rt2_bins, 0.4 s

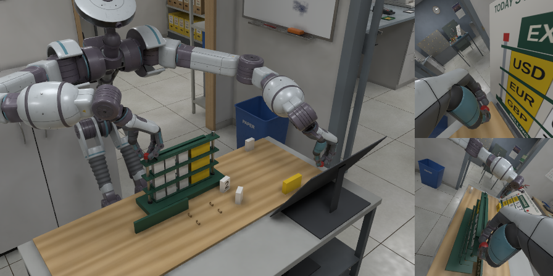R 639 -151 254, -3 -3 -100, 24 97 -4, 9, tips 22 43 152, 30 73 155, 6 71 154. L 907 491 102, 0 1 -100, -16 -99 0, 11, tips 22 -41 153, 29 -73 155, 6 -72 154. Base. Camera 1683 -665 988, -69 52 -51, 60 80 0

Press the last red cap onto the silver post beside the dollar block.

0 128 128 124 127 128 128 255 125 102 139 129 147 136 127 136 131 95 88 154 145 126 59 255 127 127 127 128 129 127 128 128 128 128 128 128
